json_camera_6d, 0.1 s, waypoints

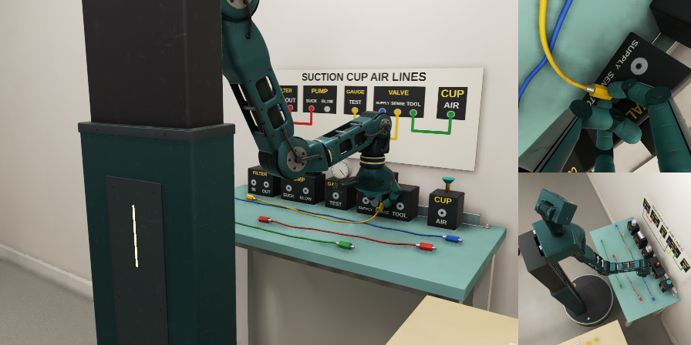R 323 87 1244, 32 63 71, 38 -77 51, 21, tips 0 30 107, 11 7 149, -12 7 149. Base. Camera 376, 0 -98 -20
{"arm": {"position": [0.323, 0.087, 1.244], "rotation": [-0.866, -0.103, 0.489, 0.380, -0.771, 0.511], "gripper": 0.021, "thumb": [0.000, 0.030, 0.107], "index": [0.011, 0.007, 0.149], "middle": [-0.012, 0.007, 0.149]}, "base": [0.000, 0.000, 0.000]}

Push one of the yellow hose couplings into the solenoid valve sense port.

{"arm": {"position": [0.321, 0.087, 1.242], "rotation": [-0.867, -0.100, 0.489, 0.376, -0.776, 0.507], "gripper": 0.007, "thumb": [0.000, 0.029, 0.105], "index": [0.004, 0.002, 0.145], "middle": [-0.005, 0.002, 0.145]}, "base": [0.001, 0.000, 0.000]}
